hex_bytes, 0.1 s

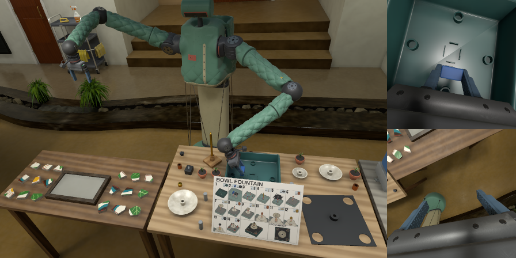R -774 722 1510, 0 100 0, -93 0 37, 110. L 188 1184 1089, 48 87 -12, -24 0 -97, 44. Base. Camera 1263, -6 62 79, 100 9 0

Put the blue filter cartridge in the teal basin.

7FB8027FE8008008000007F580182A80E8067F6B10800800800
